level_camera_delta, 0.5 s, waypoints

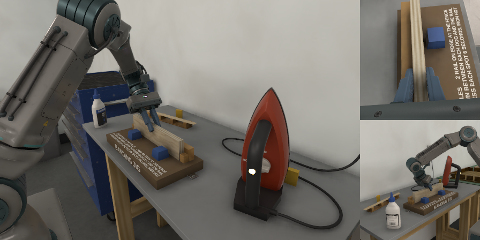R -93 275 682, 38 77 -50, -80 1 -60, 18. Base. Camera 364, -1 34 94, 100 2 0

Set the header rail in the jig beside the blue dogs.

R500502502499500500482 B500500500
